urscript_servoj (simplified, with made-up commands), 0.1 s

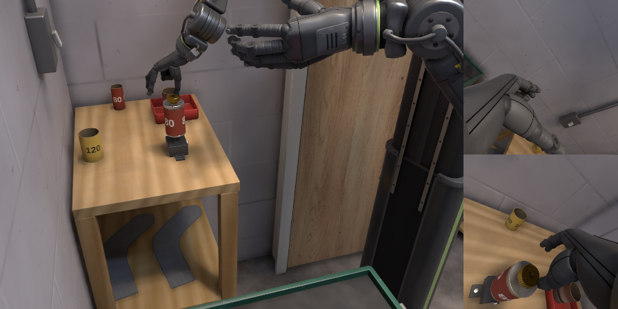R joints 73 78 -110 119 25 -70 113, 420 -407 1024, 1 -1 -100, 68 -73 2, 51, tips -3 25 104, 20 88 105, 5 89 105, -8 34 53, -19 34 47. L joints 17 26 -12 135 49 -57 102, 480 53 1325, 17 -99 2, -95 -16 29, 81, tips 13 10 103, 18 -89 104, 3 -89 105, -11 -90 102, -24 -88 86. Torso joints 934. Base. Camera 811 508 1474, -45 -71 -54, -85 53 0
right: servoj([1.2659, 1.3554, -1.9215, 2.0786, 0.4410, -1.2258, 1.9766])
right: rq_move(94)
right: set_thumb([-0.003, 0.025, 0.104])
right: set_index([0.020, 0.088, 0.105])
right: set_middle([0.005, 0.089, 0.105])
right: set_ring([-0.008, 0.034, 0.053])
right: set_little([-0.019, 0.034, 0.047])
left: servoj([0.2959, 0.4610, -0.2124, 2.3484, 0.8468, -0.9872, 1.7765])
left: rq_move(0)
left: set_thumb([0.013, 0.010, 0.103])
left: set_index([0.018, -0.089, 0.104])
left: set_middle([0.003, -0.089, 0.105])
left: set_ring([-0.011, -0.090, 0.102])
left: set_little([-0.024, -0.088, 0.086])
set_torso([0.934])
set_base([0.000, 0.000, 0.0000])

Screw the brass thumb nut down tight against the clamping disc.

right: servoj([1.2527, 1.3417, -1.9286, 2.0851, 0.4394, -1.2267, 2.0022])
right: rq_move(0)
right: set_thumb([0.026, -0.038, 0.087])
right: set_index([0.019, 0.090, 0.104])
right: set_middle([0.005, 0.090, 0.105])
right: set_ring([-0.008, 0.034, 0.054])
right: set_little([-0.019, 0.034, 0.048])
left: servoj([0.2985, 0.4601, -0.2132, 2.3500, 0.8448, -0.9908, 1.7795])
set_base([0.000, 0.000, 0.0009])
